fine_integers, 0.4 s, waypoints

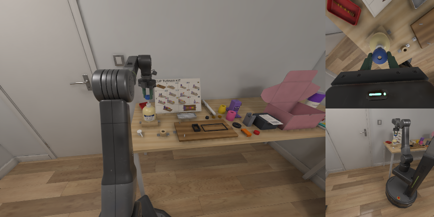R 530 -356 1001, 0 0 -100, -89 -46 0, 42. Head -34 31. Camera -94 -52 1319, 71 -48 -51, -57 -82 0
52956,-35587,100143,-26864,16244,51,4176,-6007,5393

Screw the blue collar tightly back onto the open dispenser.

52968,-35567,98057,-26865,16243,64,3176,-6015,5393
